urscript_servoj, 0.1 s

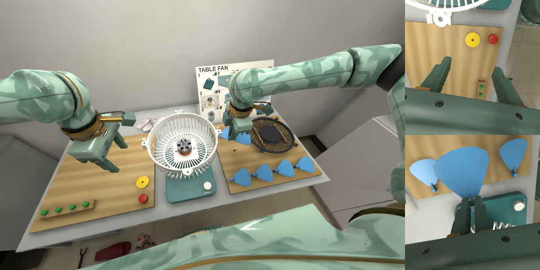R joints 107 46 -111 119 115 -88 9, 414 -194 962, 0 0 -100, -100 3 0, 8. L joints 106 48 -98 128 126 -103 10, 374 178 1021, 0 -1 -100, -98 19 0, 66. Torso joints 338. Base. Camera 138 -16 1367, 59 -13 -79, -22 -98 0
servoj([1.8620, 0.8069, -1.9388, 2.0739, 2.0075, -1.5435, 0.1598]) # right
rq_move(237) # right
servoj([1.8508, 0.8433, -1.7117, 2.2302, 2.1982, -1.7893, 0.1705]) # left
rq_move(102) # left
set_torso([0.338])
set_base([0.000, 0.000, 0.0000])

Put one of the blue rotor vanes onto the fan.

servoj([1.9989, 0.8005, -1.9078, 2.0804, 2.1985, -1.6401, 0.1808]) # right
rq_move(255) # right
servoj([1.7399, 0.8443, -1.7950, 2.2171, 1.9960, -1.6756, 0.4419]) # left
set_base([0.000, 0.000, 0.0005])
